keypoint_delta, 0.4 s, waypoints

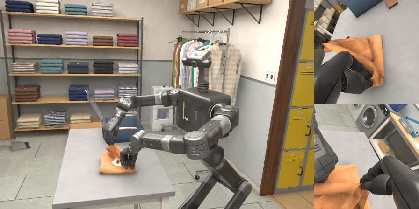R -222 576 1318, 0 100 0, -63 0 -77, 0, tips 13 42 126, 22 51 126, 2 51 127, -13 47 122, -28 49 109. L -112 677 1256, 0 100 0, 57 0 -82, 0, tips 13 -37 125, 19 -52 126, 4 -52 126, -12 -47 122, -27 -49 109. Base. Camera 713, 1 26 97, 100 -4 0

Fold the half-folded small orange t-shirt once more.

R482510477500500501500500501t506534484i496481492m503489494r500500500l501500500 L500501500t505467484i500519492m501509495r500500500l500500500 B500500500
